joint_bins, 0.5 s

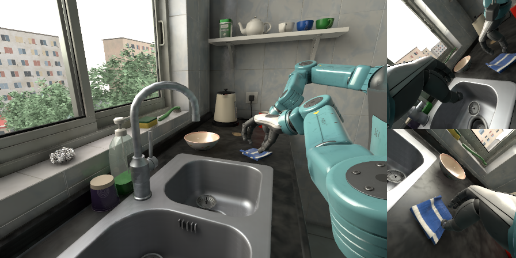R joints 115 50 -118 132 -136 77 -74, 489 -209 50, 3 0 -100, 97 -22 2, 42, tips 15 21 124, 21 74 125, 4 83 125. L joints 79 41 -78 137 18 -67 66, 484 24 130, 39 -26 -88, -73 50 -47, 44, tips 15 -17 125, 21 -76 125, 4 -75 125. Torso joints 206. Camera 439 638 349, 37 -89 -28, -93 -38 -2

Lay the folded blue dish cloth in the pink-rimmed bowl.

122 94 147 107 165 168 177 150 128 128 128 128 128 128 128 128 128 128 128 128 128 128 128 128 116 128 128 128 128 128 128 128 128 128 128
